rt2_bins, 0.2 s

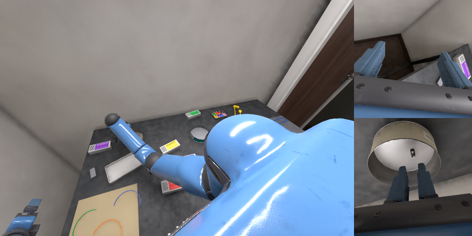R 705 -225 70, 26 -29 -92, 74 67 0, 20. L 549 263 130, 81 8 -58, 40 -79 45, 94. Base. Head -46 41. Camera 88 -61 694, 52 -54 -66, -72 -69 0

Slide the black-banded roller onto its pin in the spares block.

0 132 126 112 110 112 127 218 128 128 128 128 128 128 0 128 128 128 128 128
